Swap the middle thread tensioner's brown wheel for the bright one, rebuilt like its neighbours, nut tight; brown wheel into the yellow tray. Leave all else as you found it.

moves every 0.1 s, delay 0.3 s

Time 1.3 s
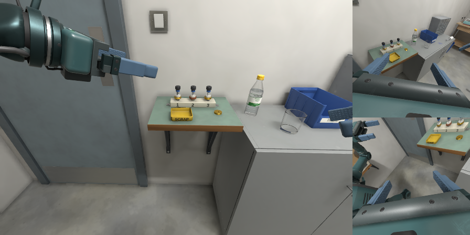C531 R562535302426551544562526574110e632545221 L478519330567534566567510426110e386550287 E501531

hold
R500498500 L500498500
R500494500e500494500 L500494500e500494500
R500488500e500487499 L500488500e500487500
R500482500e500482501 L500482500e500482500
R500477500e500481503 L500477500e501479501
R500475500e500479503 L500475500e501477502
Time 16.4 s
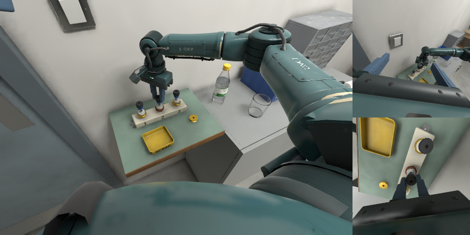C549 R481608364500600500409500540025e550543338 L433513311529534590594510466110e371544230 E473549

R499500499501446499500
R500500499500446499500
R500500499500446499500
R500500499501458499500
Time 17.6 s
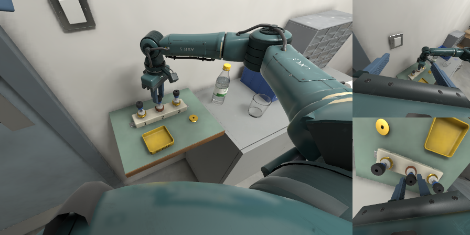C549 R481608364500600499451499413034e550543338 L433513311529534590594510466110e371544230 E473549

R500500500500523500500e501495500
R500500501500544501500
R500499501499555501500
R500499500499556501500
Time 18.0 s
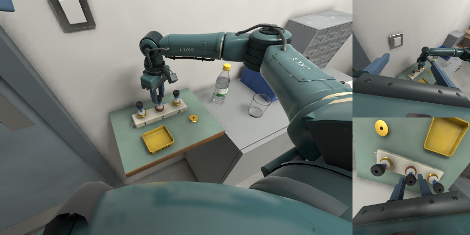C549 R481608364500600500445500416034e550543338 L433512311529534590594510466110e371544230 E473549

R500500500499556501500
R500500500500557501500
R500500500500557501500
R500500500499556501500
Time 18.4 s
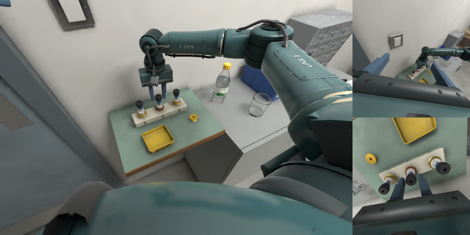C549 R481606364500600500402500480034e550541338 L433511311529534590594510466110e371543231 E473549

R500500500499556501500
R500500500499557501500
R500500500500557501500
R500500500500557501500e500498500
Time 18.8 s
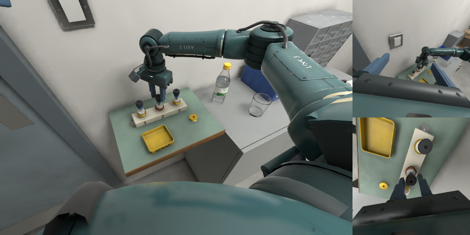C549 R481606364500600500419500559034e550541338 L433511311529534590594510466110e371543231 E473549

R500500500499556501500
R500500500499556501500
R500501500499557501500
R500500500500557501500
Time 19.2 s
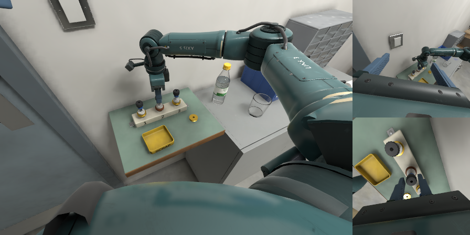C549 R481607364500600500490500599034e550542338 L433512311529534590594510466110e371544230 E473549

R500500500500557500500e499498500
R500500500499557501500
R500500500499556501500
R500500500499556501500
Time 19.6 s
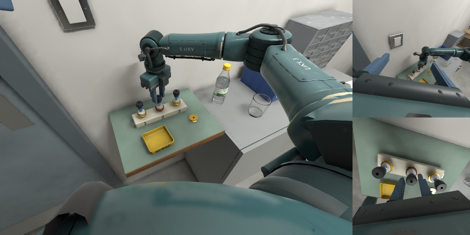C549 R481607364500600500567500574034e550543338 L433512311529534590594510466110e371544230 E473549

R500500500500557501500
R500500500500557501500e501498500
R500500500499556501500
R500500500499556501500
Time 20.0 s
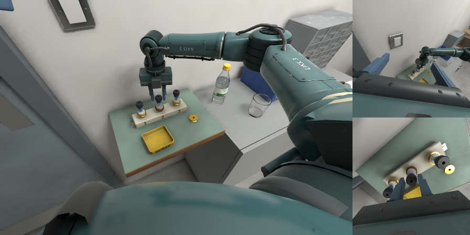C549 R481607364500600500600500500034e550543338 L433512311529534590594510466110e371544230 E473549

R500500500499557500500
R500500500499557500500
R500500500500557501500
R500500500500553501500e501497500
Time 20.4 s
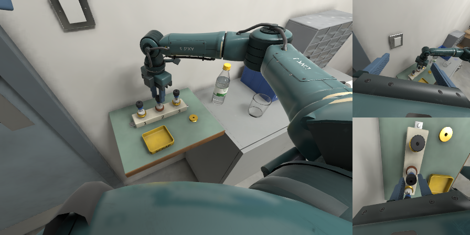C549 R481607364500600500567500426034e550543338 L433512311529534590594510466110e371544230 E473549

R500500500500533501500
R500500500500512500500
hold
hold
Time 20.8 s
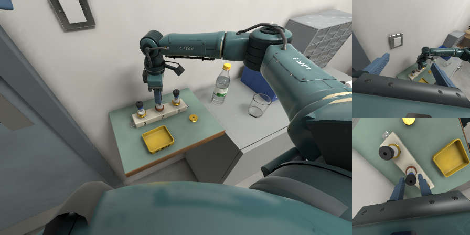C549 R481607364500600500496500400034e550542338 L433512311529534590594510466110e371544230 E473549

R500500500500500500486
hold
hold
hold
R499500499500496500500
